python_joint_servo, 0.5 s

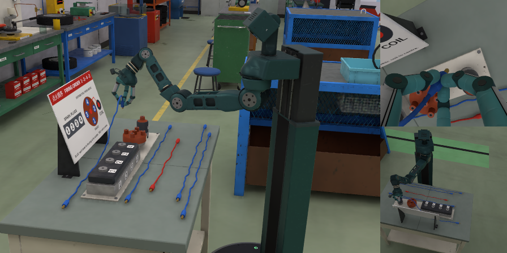R joints 41 72 70 35 -102 144, 581 -350 1042, 18 -8 -98, -96 -22 -15, 7, tips 0 -15 151, 4 2 147, -13 8 151. Torso joints 509. Base. Camera 798 1685 1659, -24 -91 -34, -97 25 3
arm.servo_j([0.722, 1.261, 1.219, 0.604, -1.772, 2.505])
arm.gripper.move(0.007)
arm.move_thumb(0.000, -0.015, 0.151)
arm.move_index(0.004, 0.002, 0.147)
arm.move_middle(-0.013, 0.008, 0.151)
torso.move(0.509)
base.move(0.000, 0.000, 0.000)

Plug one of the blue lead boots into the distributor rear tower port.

arm.servo_j([0.747, 1.127, 1.216, 1.026, -1.746, 2.787])
arm.gripper.move(0.006)
arm.move_thumb(-0.001, 0.005, 0.139)
arm.move_index(-0.010, -0.006, 0.135)
arm.move_middle(0.013, -0.010, 0.130)
base.move(0.000, 0.000, -0.001)
